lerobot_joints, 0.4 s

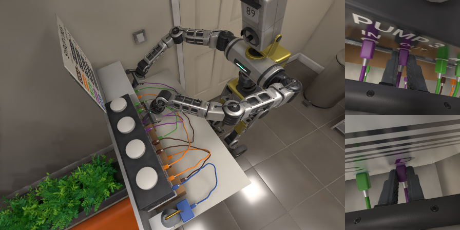R joints 92 53 -114 64 -105 45 -158, 621 -475 937, 51 -24 -83, -4 -97 26, 15. L joints 96 0 -89 48 77 -61 55, 665 -47 1089, 56 -23 -80, -3 -97 26, 15. Torso joints 445. Base. Camera 661 432 1821, -16 -50 -85, -88 47 -12
{"right_j1.pos": 92.3, "right_j2.pos": 52.7, "right_j3.pos": -114.0, "right_j4.pos": 63.8, "right_j5.pos": -105.0, "right_j6.pos": 45.0, "right_j7.pos": -158.5, "right_grip.pos": 13, "left_j1.pos": 95.8, "left_j2.pos": -0.2, "left_j3.pos": -89.2, "left_j4.pos": 47.7, "left_j5.pos": 76.6, "left_j6.pos": -61.2, "left_j7.pos": 54.6, "left_grip.pos": 13, "t1.pos": 444.9, "forward.pos": 0.0, "left.pos": 0.0, "turn_left.pos": 0.0}

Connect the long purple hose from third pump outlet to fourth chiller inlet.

{"right_j1.pos": 92.5, "right_j2.pos": 54.1, "right_j3.pos": -113.9, "right_j4.pos": 65.9, "right_j5.pos": -106.5, "right_j6.pos": 43.5, "right_j7.pos": -157.2, "right_grip.pos": 24, "left_j1.pos": 95.9, "left_j2.pos": 1.5, "left_j3.pos": -89.7, "left_j4.pos": 51.3, "left_j5.pos": 74.7, "left_j6.pos": -60.2, "left_j7.pos": 57.4, "left_grip.pos": 24, "t1.pos": 444.9, "forward.pos": 0.6, "left.pos": -0.1, "turn_left.pos": 0.0}
